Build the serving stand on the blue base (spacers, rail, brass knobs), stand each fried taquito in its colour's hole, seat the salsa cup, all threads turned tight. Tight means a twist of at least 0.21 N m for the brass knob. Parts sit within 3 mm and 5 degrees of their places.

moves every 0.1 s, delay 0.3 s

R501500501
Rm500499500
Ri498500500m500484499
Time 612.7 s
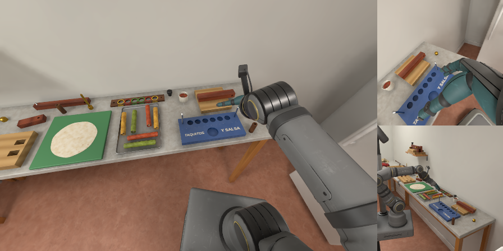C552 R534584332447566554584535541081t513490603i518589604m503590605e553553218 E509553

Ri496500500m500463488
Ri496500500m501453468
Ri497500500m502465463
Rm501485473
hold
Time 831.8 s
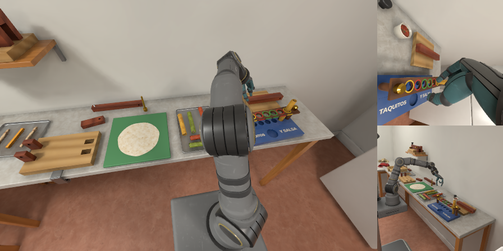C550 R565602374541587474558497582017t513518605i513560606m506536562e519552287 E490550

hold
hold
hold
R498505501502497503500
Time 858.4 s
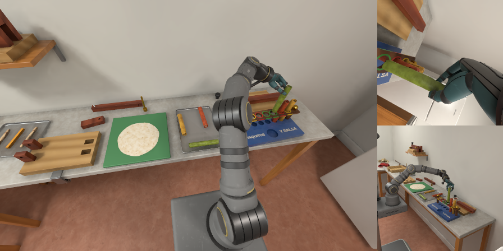C550 R606601380568550447562499578010t513524605i512556605m505536557e528569312 E490550

hold
R500505499501500500500
R499511499
R499524499
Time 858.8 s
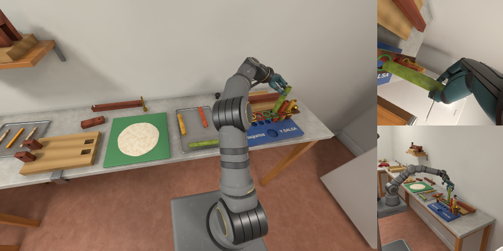C550 R606601380568550447562499579010t513524605i512556605m505536557e528569312 E490550

R500534500
R501539500
R501536500
R500527500
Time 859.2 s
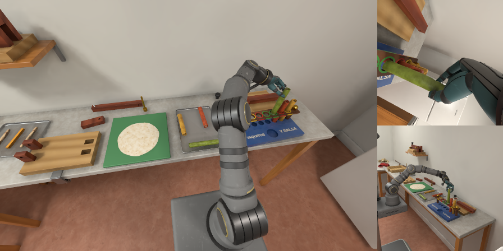C550 R606605380568551447562499579010t513524605i512556605m505536557e527569313 E490550

R500520500
R500514500
R500512500
R500509500
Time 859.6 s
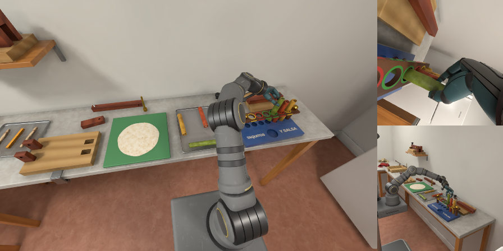C550 R606618380568551447562499578010t513524605i512556605m505536557e525573315 E490550

R500507500
hold
Rt501504499i501496499
Rt500501500i500499500
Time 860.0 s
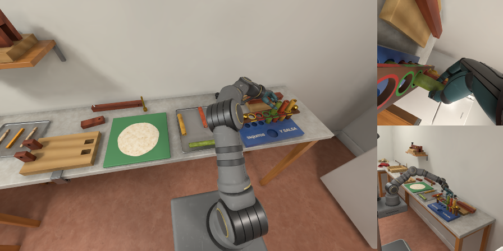C550 R606623380568551447562499578010t513524605i512556605m505536557e525575316 E490550

R501500500t500499500i500501500
Rt500499500i500501500
Rt500498500i500502500
R500500500t500497500i500502500
Rt500495500i500505500m500500501
Ri500503500m500500502
